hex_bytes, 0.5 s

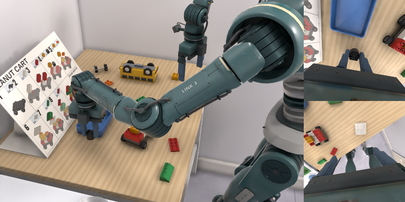R 143 626 1039, 0 100 0, 61 0 79, 110. L -206 777 871, 0 100 0, 97 0 -24, 30. Base. Camera 840, 0 59 81, 100 -1 0

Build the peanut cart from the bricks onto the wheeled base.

800800800800800800000B1FC525A68038299CFD52800800800
